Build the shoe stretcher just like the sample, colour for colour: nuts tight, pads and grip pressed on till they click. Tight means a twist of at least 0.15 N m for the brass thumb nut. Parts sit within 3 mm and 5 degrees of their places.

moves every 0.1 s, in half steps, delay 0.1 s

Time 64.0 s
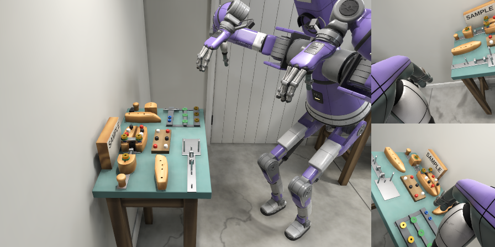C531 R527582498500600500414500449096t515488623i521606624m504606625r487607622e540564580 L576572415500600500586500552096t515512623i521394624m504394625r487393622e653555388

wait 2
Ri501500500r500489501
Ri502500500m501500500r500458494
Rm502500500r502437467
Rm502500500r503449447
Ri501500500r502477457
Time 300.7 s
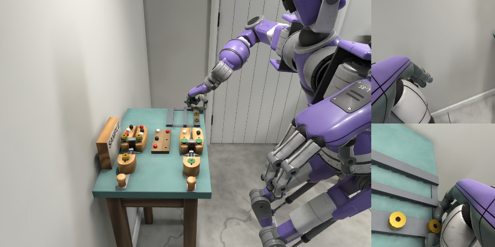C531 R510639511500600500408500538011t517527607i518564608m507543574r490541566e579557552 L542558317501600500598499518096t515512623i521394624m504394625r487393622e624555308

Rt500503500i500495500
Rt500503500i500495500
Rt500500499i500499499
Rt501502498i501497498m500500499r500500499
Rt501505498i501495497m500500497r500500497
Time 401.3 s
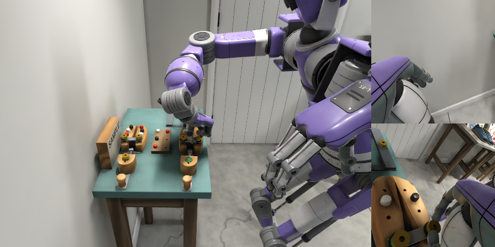C531 R510628434500600501577499564007t516531607i519561608m507545562r490543555e513559480 L542558317501600500598499518096t515512623i521394624m504394625r487393622e624554308

hold
hold
Rt507520489i503482488
Rt503509496i500491496
Rt500499500i501500500
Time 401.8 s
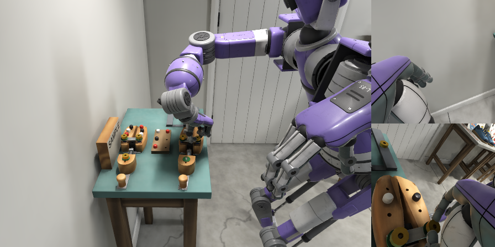C531 R510628434500600501577499564007t517531607i518561608m507545562r490543555e513559480 L542558317501600500598499518096t515512623i521394624m504394625r487393622e624554308

Ri501501500
Rt500498500i501502500
Rt500497500i500503500
Rt500495501i500504500
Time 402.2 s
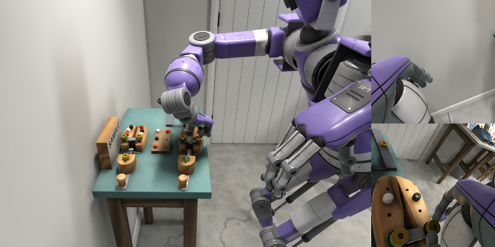C531 R510628434500600501577499564010t517529607i519563608m507545562r490543555e513559481 L542558317501600500598499518096t515512623i521394624m504394625r487393622e624554308

Rt500493501i499507500m500499505r500498504
Rt500497499m500498507r500497506
Ri498503500m500499508r500498507
Rm500500506r500499506
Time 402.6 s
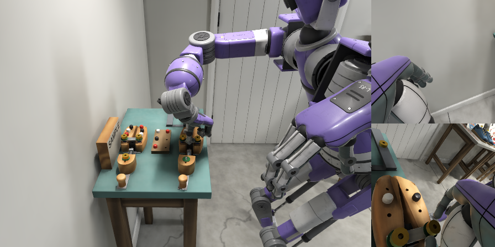C531 R510628434500600501577499563018t517524607i518570608m507543569r490541561e513559481 L542558317501600500598499518096t515512623i521394624m504394625r487393622e624554308

R500490500m500500505r500500504
R500476500r500500503
R501472519500488500500
R500480548500472500500e502460530
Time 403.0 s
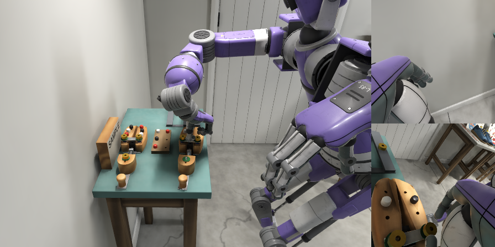C531 R510624436500600501575499566017t517524606i517570608m507543574r490541566e513557482 L542558317501600500598499518096t515512623i521394624m504394625r487393622e624554308

R501496574500458500500e504440542
R501510591499448498500e509448553
R501518600499442498500e514472564
R501518600500442500500e519484572
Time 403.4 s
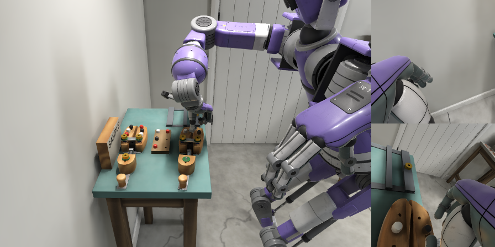C531 R510625454500600500547500588017t517524606i517570608m507543574r490541566e515547494 L542558317501600500598499518096t515512623i521394624m504394625r487393622e625554308

R501520601500442500500e525486574
R501520601500442500500
R501520600502442499500
R501520600502442499500e549502592
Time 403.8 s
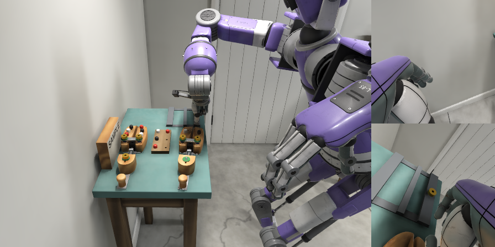C531 R510630475500600500505500600017t517524606i517570608m507543574r490541566e522544511 L542558317501600500598499518096t515512623i521394624m504394625r487393622e625554308

R501520595500446500500
R501518586500452500500e569514592
R503512568501460502500e568520580 Le503500501
R502510547501472502500e556520561
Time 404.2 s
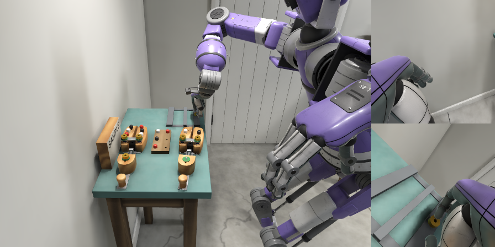C531 R511633494501600500469500595017t517524606i517570608m507543574r490541566e536547530 L542558317500600500598500518096t515512623i521394624m504394625r487393622e625553308

R502506525501484502500e537520537
Re515506515
R499502503500500500500
hold
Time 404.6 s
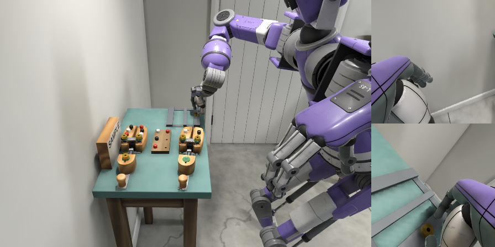C531 R511634497500600500462500593017t517524606i517570608m507543574r490541566e540549535 L542558317501600500598499518096t515512623i521394624m504394625r487393622e625554308

hold
R500504500
R500508500e500510500
R500510500e503518503
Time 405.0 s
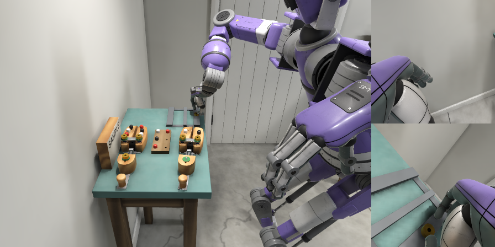C531 R511635497500600500462500593017t517524606i517570608m507543574r490541566e540550535 L542558317501600500598499518096t515512623i521394624m504394625r487393622e625554308

R500512500e503520503
R500512500e500514500
R500512500e500512500
R498510501e499508498
